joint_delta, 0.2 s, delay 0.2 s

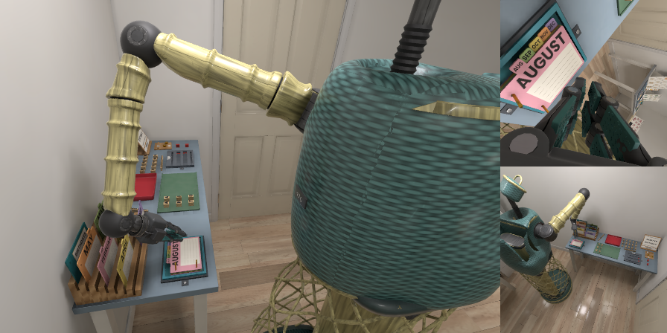R joints 110 19 23 109 -53 -71 -72, 494 -253 936, -63 -40 -67, -54 -39 74, 8. Torso joints 826. Base. Camera 441 429 1596, -23 -84 -50, -97 21 8

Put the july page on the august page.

R601599372530637673372501 B500500500
